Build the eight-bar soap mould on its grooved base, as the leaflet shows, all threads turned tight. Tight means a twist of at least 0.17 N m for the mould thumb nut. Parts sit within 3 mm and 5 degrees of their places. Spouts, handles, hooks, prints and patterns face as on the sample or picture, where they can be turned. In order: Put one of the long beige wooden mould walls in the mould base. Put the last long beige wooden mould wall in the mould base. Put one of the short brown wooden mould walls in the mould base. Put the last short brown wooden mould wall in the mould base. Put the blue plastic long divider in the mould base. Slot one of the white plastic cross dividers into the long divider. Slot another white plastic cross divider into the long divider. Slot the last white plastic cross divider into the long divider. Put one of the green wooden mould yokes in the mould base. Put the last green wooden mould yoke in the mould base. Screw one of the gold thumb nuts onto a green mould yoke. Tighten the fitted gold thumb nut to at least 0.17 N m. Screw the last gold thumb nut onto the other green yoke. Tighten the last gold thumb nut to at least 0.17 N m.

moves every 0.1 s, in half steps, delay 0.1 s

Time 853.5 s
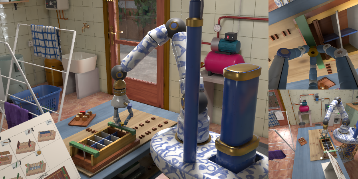C519 R480669615501600499400501508020t500481645i515509645m485508645e545557621

R501498498501608498500
R501498498500606500500e494488467
R501498498500606500500
R501498498501606498500
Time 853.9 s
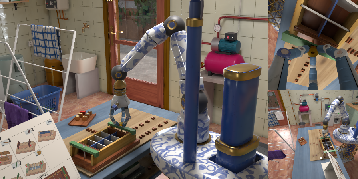C519 R480669615500600499434501575020t500481645i515509645m485508645e542554613

R501498498501606498500
R501498498501606498500m515489491
R501498498499608497500
R499498497499608497500e494496485
